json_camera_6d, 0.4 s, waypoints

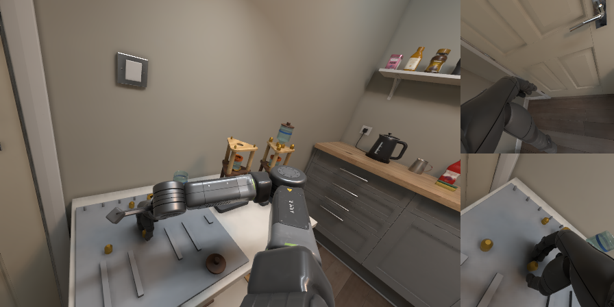R -256 234 531, -23 90 38, -59 -44 68, 30, tips 15 24 124, 24 69 125, 6 69 125, -10 40 66, -22 40 59. L -454 8 4, -23 90 37, 90 34 -27, 96, tips 15 12 123, 21 -106 124, 4 -106 125, -13 -107 122, -28 -104 102. Base. Head -68 17. Camera 497, 23 -90 -37
{"right": {"position": [-0.256, 0.234, 0.531], "rotation": [-0.772, 0.064, -0.632, -0.591, -0.438, 0.677], "gripper": 0.030, "thumb": [0.015, 0.024, 0.124], "index": [0.024, 0.069, 0.125], "middle": [0.006, 0.069, 0.125], "ring": [-0.010, 0.040, 0.066], "little": [-0.022, 0.040, 0.059]}, "left": {"position": [-0.454, 0.008, 0.004], "rotation": [0.374, -0.272, 0.887, 0.898, 0.344, -0.273], "gripper": 0.096, "thumb": [0.015, 0.012, 0.123], "index": [0.021, -0.106, 0.124], "middle": [0.004, -0.106, 0.125], "ring": [-0.013, -0.107, 0.122], "little": [-0.028, -0.104, 0.102]}, "base": [0.000, 0.000, 0.000], "head": [-1.189, 0.297]}

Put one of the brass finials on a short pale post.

{"right": {"position": [-0.258, 0.238, 0.533], "rotation": [-0.772, 0.064, -0.632, -0.591, -0.438, 0.678], "gripper": 0.030, "thumb": [0.015, 0.025, 0.124], "index": [0.024, 0.069, 0.125], "middle": [0.006, 0.069, 0.126], "ring": [-0.010, 0.040, 0.066], "little": [-0.022, 0.040, 0.059]}, "left": {"position": [-0.454, 0.009, 0.004], "rotation": [0.374, -0.272, 0.887, 0.898, 0.344, -0.273], "gripper": 0.096, "thumb": [0.015, 0.012, 0.123], "index": [0.021, -0.106, 0.124], "middle": [0.004, -0.106, 0.125], "ring": [-0.013, -0.107, 0.122], "little": [-0.028, -0.104, 0.102]}, "base": [0.000, 0.000, 0.000], "head": [-1.186, 0.298]}
